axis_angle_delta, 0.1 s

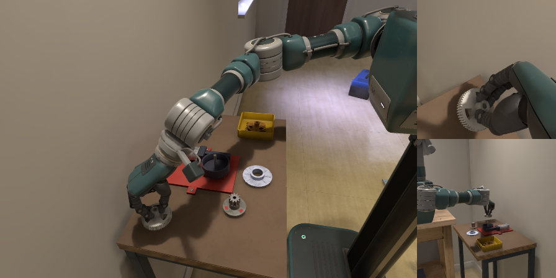R 586 313 76, -1 1 -100, 88 48 0, 8, tips 16 35 124, 24 58 125, 6 59 126, -10 40 60, -21 40 55. Base. Camera 372 604 521, 21 -76 -61, -97 -22 -6

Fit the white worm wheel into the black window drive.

position: -1.2 -2.5 3.3; rotation: -0.02 0.02 -1.00 3.1; gripper: 0.0; thumb: 0.1 1.9 -0.6; index: -0.2 -0.9 -0.3; middle: 0.0 -0.9 -0.4; ring: 0.0 0.1 -0.3; little: 0.0 0.0 -0.1
base: 0.0 0.0 0.0
